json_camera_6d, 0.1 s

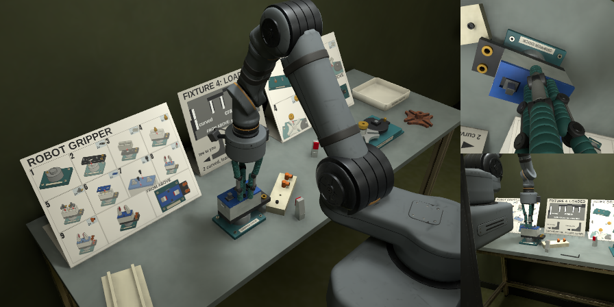R 38 106 1144, 0 80 59, 26 57 -78, 17. Base. Camera 884, -1 -80 -59
{"arm": {"position": [0.038, 0.106, 1.144], "rotation": [0.966, -0.156, 0.205, 0.258, 0.573, -0.778], "gripper": 0.017}, "base": [0.000, 0.000, 0.000]}

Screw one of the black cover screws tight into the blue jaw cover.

{"arm": {"position": [0.042, 0.089, 1.135], "rotation": [0.955, -0.179, 0.236, 0.296, 0.567, -0.769], "gripper": 0.017}, "base": [0.000, 0.000, 0.000]}
